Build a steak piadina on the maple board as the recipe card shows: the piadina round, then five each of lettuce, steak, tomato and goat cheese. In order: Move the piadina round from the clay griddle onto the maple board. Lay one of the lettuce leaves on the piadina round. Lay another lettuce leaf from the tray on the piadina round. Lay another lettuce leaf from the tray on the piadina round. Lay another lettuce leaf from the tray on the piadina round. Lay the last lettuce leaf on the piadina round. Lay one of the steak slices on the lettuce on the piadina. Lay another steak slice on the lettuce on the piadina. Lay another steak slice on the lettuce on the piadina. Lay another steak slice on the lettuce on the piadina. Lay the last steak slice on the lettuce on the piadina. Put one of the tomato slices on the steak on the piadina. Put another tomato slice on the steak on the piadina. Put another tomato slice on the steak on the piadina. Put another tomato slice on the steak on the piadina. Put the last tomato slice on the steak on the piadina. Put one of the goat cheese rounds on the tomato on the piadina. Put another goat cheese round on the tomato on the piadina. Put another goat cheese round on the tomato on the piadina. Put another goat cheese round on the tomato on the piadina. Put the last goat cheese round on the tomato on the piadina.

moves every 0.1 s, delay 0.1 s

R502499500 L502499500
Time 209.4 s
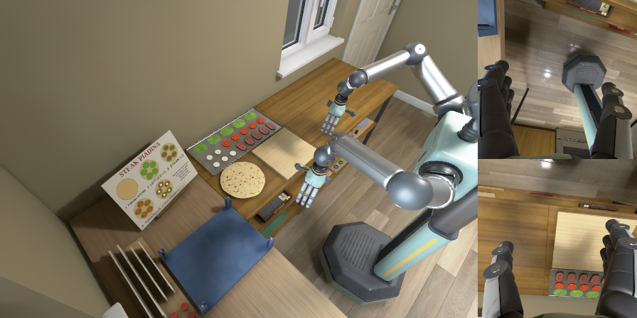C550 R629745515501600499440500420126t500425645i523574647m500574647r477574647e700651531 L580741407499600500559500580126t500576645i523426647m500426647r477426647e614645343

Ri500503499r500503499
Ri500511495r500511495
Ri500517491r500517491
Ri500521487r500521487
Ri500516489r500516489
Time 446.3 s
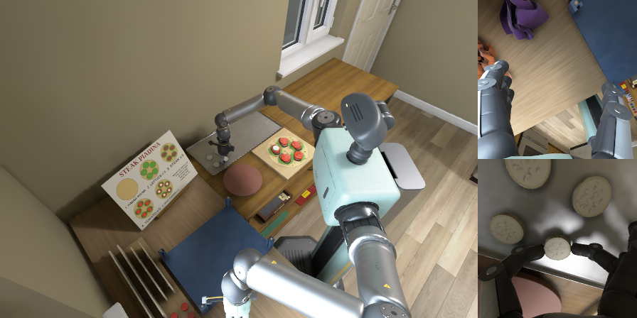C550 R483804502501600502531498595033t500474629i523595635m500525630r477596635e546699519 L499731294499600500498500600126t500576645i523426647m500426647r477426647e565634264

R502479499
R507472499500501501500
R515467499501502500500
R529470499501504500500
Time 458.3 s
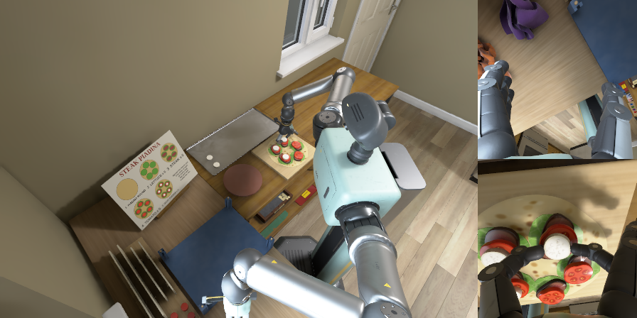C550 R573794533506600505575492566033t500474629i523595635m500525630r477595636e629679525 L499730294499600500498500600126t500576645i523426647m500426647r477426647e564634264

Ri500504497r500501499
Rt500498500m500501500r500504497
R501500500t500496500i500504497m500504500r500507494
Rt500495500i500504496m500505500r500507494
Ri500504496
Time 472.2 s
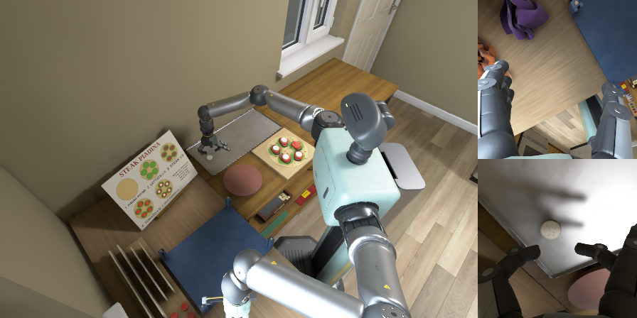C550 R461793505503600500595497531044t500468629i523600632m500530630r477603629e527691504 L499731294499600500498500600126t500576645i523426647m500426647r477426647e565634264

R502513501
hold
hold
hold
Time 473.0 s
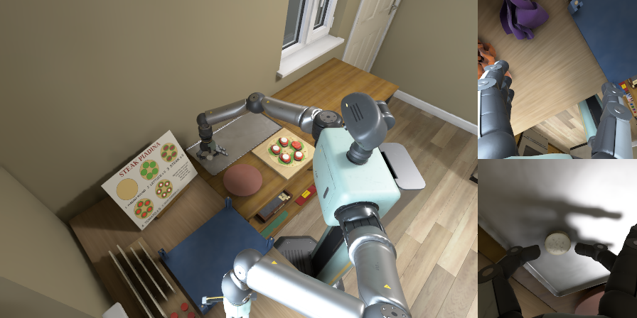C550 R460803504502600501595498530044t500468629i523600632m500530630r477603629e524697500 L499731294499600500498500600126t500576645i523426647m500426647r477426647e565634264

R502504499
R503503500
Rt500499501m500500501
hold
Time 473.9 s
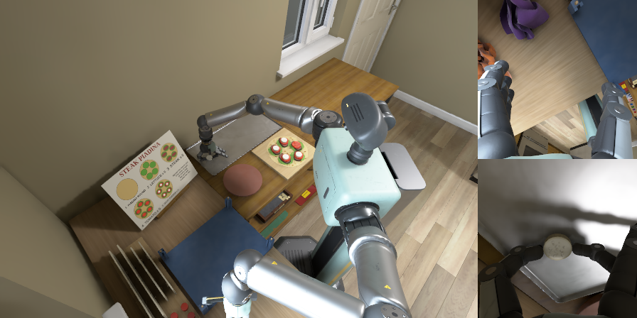C550 R459805504501600501595498530034t500474628i523600632m500526630r477603629e524698499 L499731294499600500498500600126t500576645i523426647m500426647r477426647e565634264

Rt500499500i500501499m500499499r500496503
Rt500499500i500500499m500499499r500495504
Rr500495504
Ri500499500r500496503
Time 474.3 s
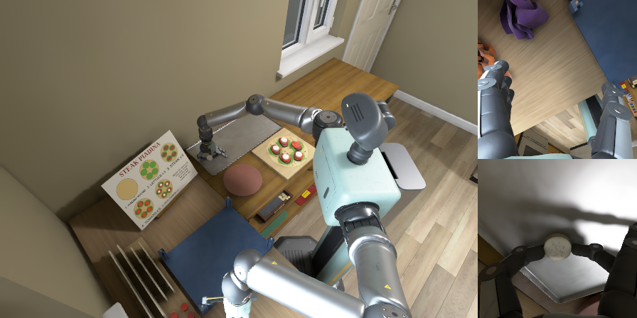C550 R459805504502600501595498530033t500475627i523598633m500525630r477599632e524698499 L499731294499600500498500600126t500576645i523426647m500426647r477426647e565634264

hold
hold
R502501500
R502499500r500497502
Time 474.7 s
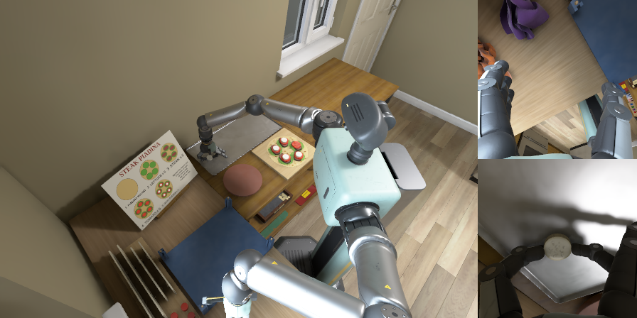C550 R459805504502600501595497530033t500474628i523597634m500525630r477598633e524698499 L499731294499600500498500600126t500576645i523426647m500426647r477426647e565634264

R502495500
R501491500r500498502
R501486499
R503479500t500501500
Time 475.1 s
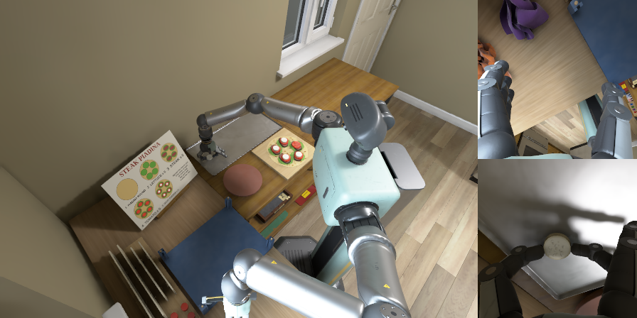C550 R459802504502600501595498530034t500474629i523594636m500525630r477596635e524697500 L499731294499600500498500600126t500576645i523426647m500426647r477426647e565634264

R507471501500501500500
R514467502500503500500
R527470504500506500500
R541477506500509499500
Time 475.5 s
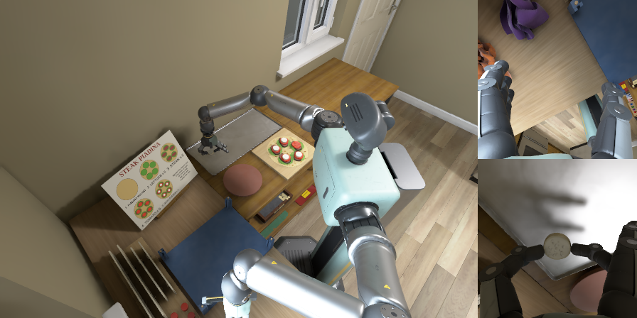C550 R463790505502600501596498527033t500474629i523594637m500525630r477595635e529690506 L499731294499600500498500600126t500576645i523426647m500426647r477426647e565634264

R549487508500512499500
R551496509500513499500
R552500508499513499500
R552500507499513499500
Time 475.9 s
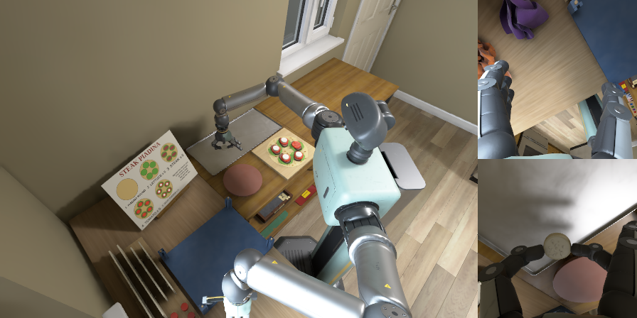C550 R485785508503600501600497509033t500474629i523594637m500525630r477595635e547687521 L499730294499600500498500600126t500576645i523426647m500426647r477426647e565634264

R553500508500513499500
R553499508500513499500
R553499508499513499500
R552500508499512499500
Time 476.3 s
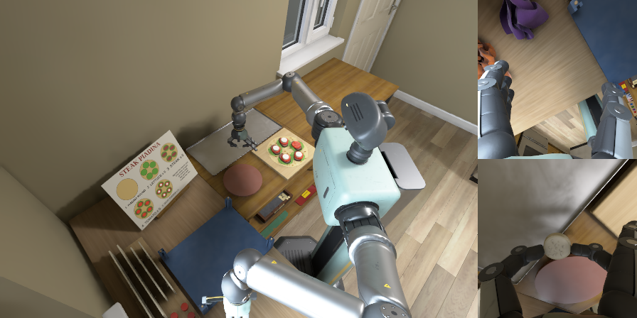C550 R507785512504600500599496489033t500474629i523594637m500525630r477595635e567687530 L499730294499600500498500600126t500576645i523426647m500426647r477426647e565634264

R552500508500512499500
R551499508500513499500
R552500508500513499500e549501501 Le499500501
R552500507499512499500
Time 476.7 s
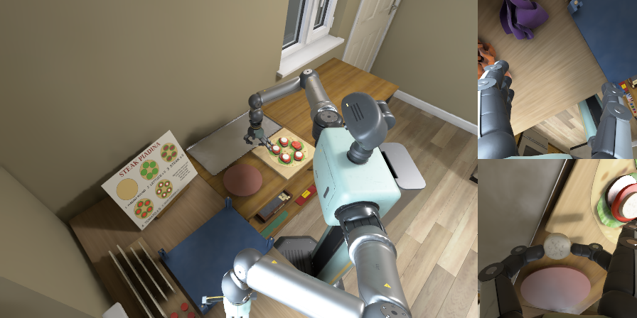C550 R530785516505600499595495469033t500474629i523594637m500525630r477595635e589686534 L499730294499600500498500600126t500576645i523426647m500426647r477426647e565634264

R552500507499513499500e549494496
R553500508500513499500e546483492 Le499499501
R552499508500512499500
R551499507499512499500
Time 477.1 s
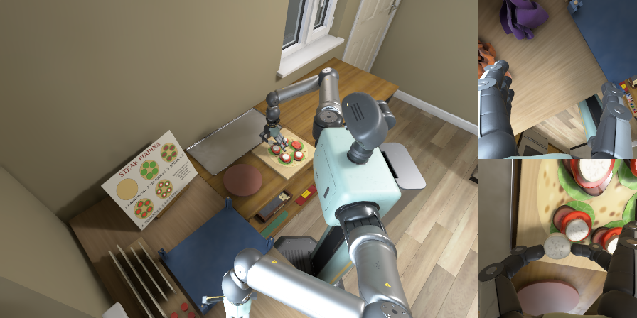C550 R553786519505600498587494452033t500474629i523594637m500525630r477595635e612683531 L499730294499600500498500600126t500576645i523426647m500426647r477426647e564634264

R552499507499513499500
R552500508499513499500e547490479
R551502507500512500500e544493476
R549504507500512500500e537493476
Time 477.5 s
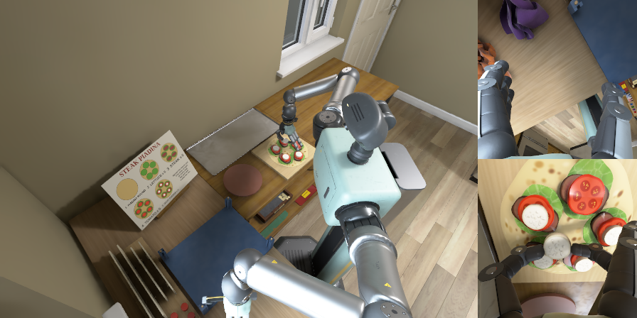C550 R576786522506600495576493435033t500474629i523594637m500525630r477595635e632678523 L499730294499600500498500600126t500576645i523426647m500426647r477426647e564634264

R541510506500510499500e526496482
R528515504500507499500e514501490
R515516502500504500500
R505514501
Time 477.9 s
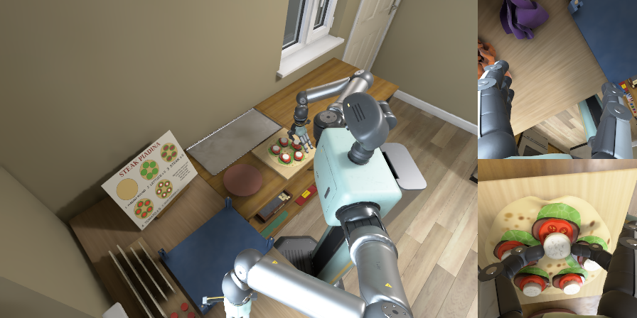C550 R591791525506600495567492426033t500474629i523594637m500525630r477595635e645676515 L499731294499600500498500600126t500576645i523426647m500426647r477426647e564634264

R501508500
R501502500500500500500
hold
R501499499
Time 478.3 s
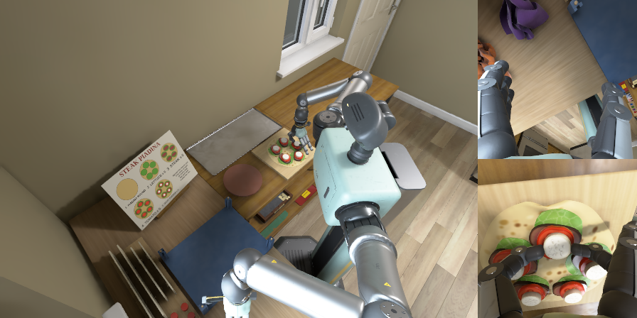C550 R592794525506600495566492425033t500474629i523594637m500525630r477595635e645677516 L499730294499600500498500600126t500576645i523426647m500426647r477426647e564634264

Ri500507495m500499500
Rt500498502i500508494m500501502r500502498
Rt500493504i500506495m500507504r500505496
Rt500490504i500504497m500510505r500507494
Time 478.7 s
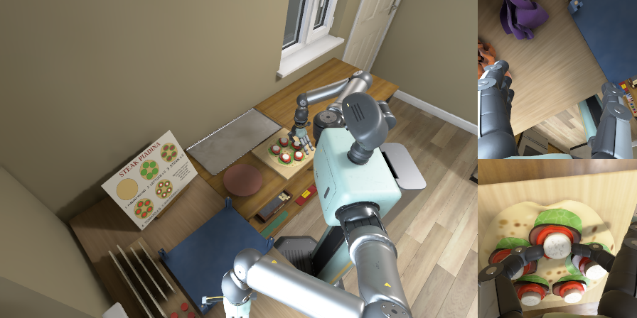C550 R592794525506600495566492425035t500473630i523598633m500526631r477596635e645677516 L499731294499600500498500600126t500576645i523426647m500426647r477426647e564634264

Ri500504497m500509504r500506495
hold
Rt500496501
Rt500496501
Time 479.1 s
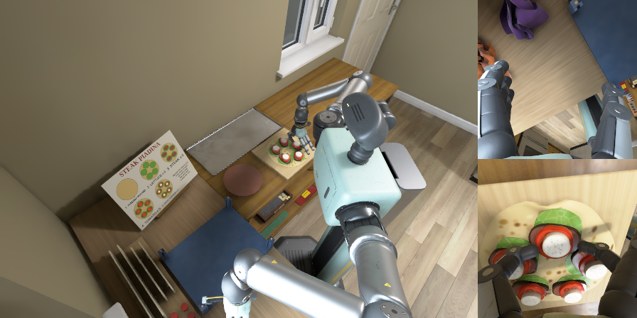C550 R592794525506600495566492426053t500465633i523602630m500535636r477602629e645677516 L499731294499600500498500600126t500576645i523426647m500426647r477426647e564634264

hold
R501497500
R501494500t500500501
R501490499t500501500
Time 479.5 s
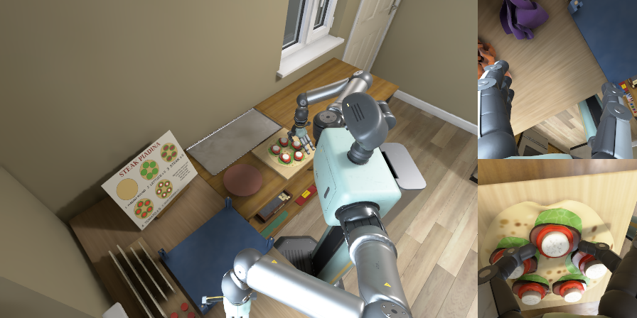C550 R592793525506600495566492426056t500461634i523603629m500536636r477602629e645677515 L499731294499600500498500600126t500576645i523426647m500426647r477426647e564634264

R501486499t500501500
R501481499e505494495
R499476499e506493494
R491471497e501489498
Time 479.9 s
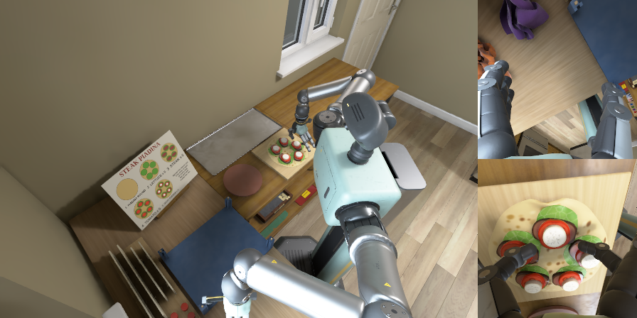C550 R591786525506600495566492425056t500462634i523603629m500536636r477602629e646674514 L499730294499600500498500600126t500576645i523426647m500426647r477426647e564634264

R482467495e491478504
R469470491501500501500e479479511
R458476488e468483518
R452481487501500501500e462491522
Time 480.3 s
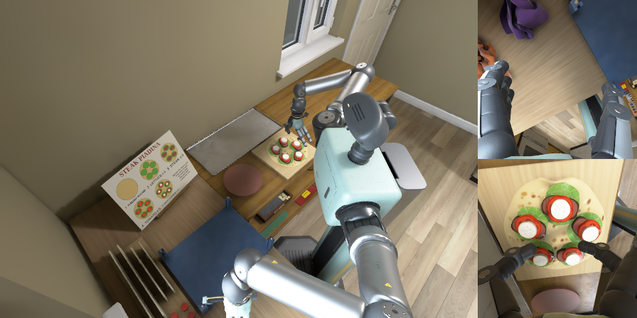C550 R581773522505600496566494425055t500462634i523603629m500536636r477602629e643667515 L499731294499600500498500600126t500576645i523426647m500426647r477426647e564634264

R451485487501500501500e458495522
R451487487501500502500e456495519
R450487486501500502500e453494517
R451487486e452497515
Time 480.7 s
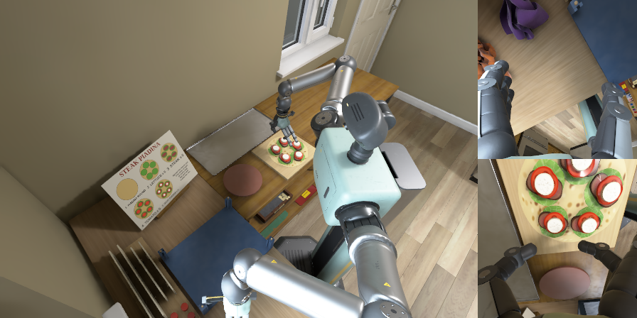C550 R559767516503600497566496425055t500462634i523603629m500536636r477602629e624663525 L499731294499600500498500600126t500576645i523426647m500426647r477426647e564634264

R451486486501500501500e450498512
R451486486502500502500e453505510
R452487487e455514509
R458489488e459518507
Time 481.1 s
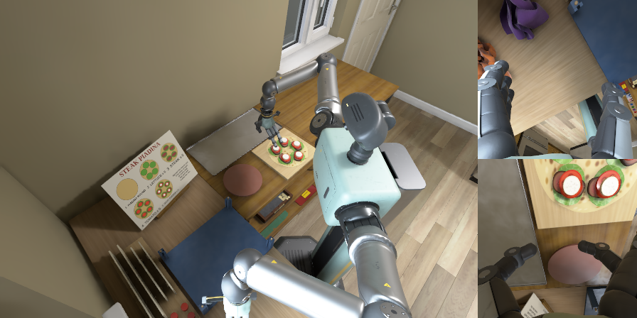C550 R536761510502600499566498425055t500462634i523603629m500536636r477602629e603663530 L499731294499600500498500600126t500576645i523426647m500426647r477426647e564634264

R466490490501500501500e466521505
R472491492e471519503
R480493494e478510501
R485495495501500501500e482503499
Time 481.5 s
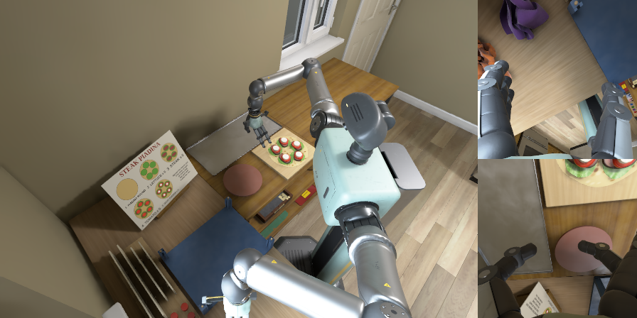C550 R521758507501600500566499425055t500462634i523603629m500536636r477602629e588671532 L499730294499600500498500600126t500576645i523426647m500426647r477426647e565634264

R489496496e487500499
Re495501500
hold
hold
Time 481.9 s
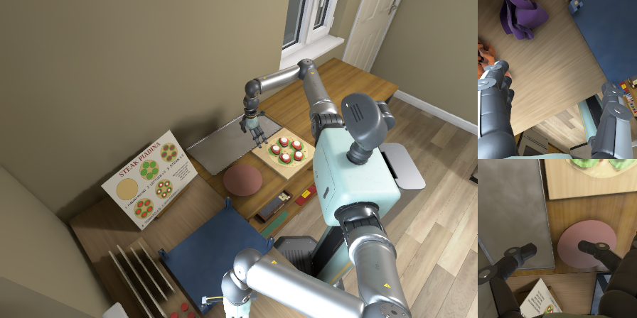C550 R517757505501600501566500425055t500462634i523603629m500536636r477602629e583672532 L499731294499600500498500600126t500576645i523426647m500426647r477426647e565634264

hold
hold
R501499500
hold
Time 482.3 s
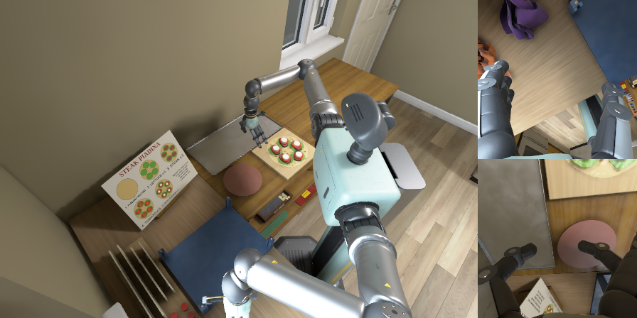C550 R518757505501600501566500425055t500462634i523603629m500536636r477602629e583672532 L499730294499600500498500600126t500576645i523426647m500426647r477426647e565634264

hold
hold
hold
hold
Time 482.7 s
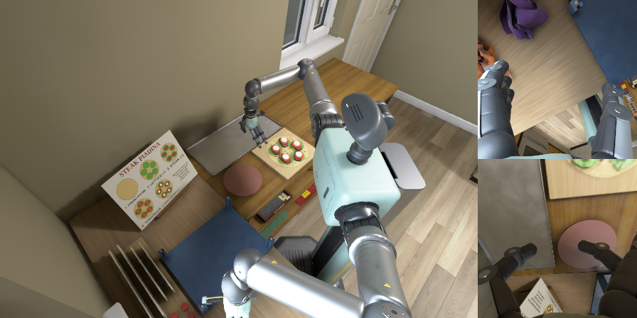C550 R517757505501600501566500425055t500462634i523603629m500536636r477602629e583672532 L499731294499600500498500600126t500576645i523426647m500426647r477426647e565634264

hold
hold
hold
hold
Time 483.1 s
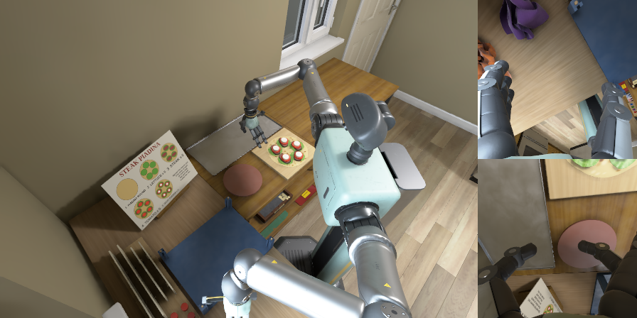C550 R517757505501600501566500425055t500462634i523603629m500536636r477602629e583672532 L499731294499600500498500600126t500576645i523426647m500426647r477426647e565634264

done
